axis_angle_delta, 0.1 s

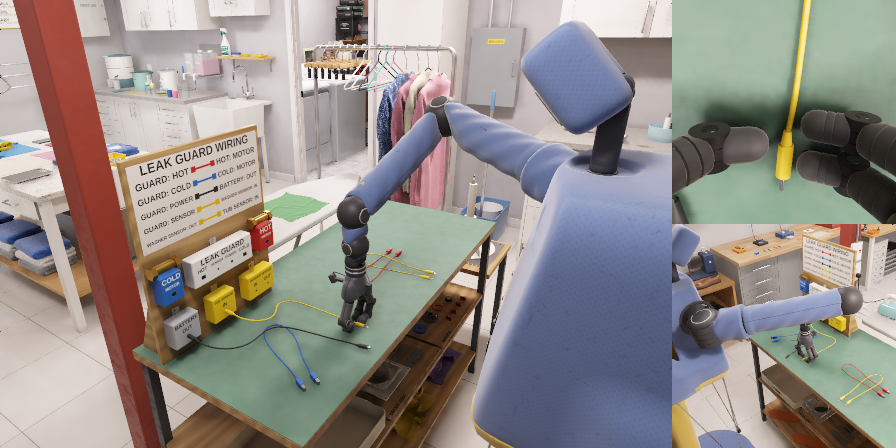R 622 -164 1, 0 0 -100, 7 -100 0, 19, tips 0 -22 158, 15 20 159, -15 20 159. Base. Camera -22 801 843, 54 -74 -40, -81 -58 -2

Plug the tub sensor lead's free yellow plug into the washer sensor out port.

position: 0.0 0.0 -0.2; rotation: 0.55 0.83 0.06 0.1; gripper: 1.6; thumb: 0.0 0.4 0.1; index: 0.0 -0.3 0.1; middle: 0.0 -0.3 0.1
base: 0.0 0.0 0.0
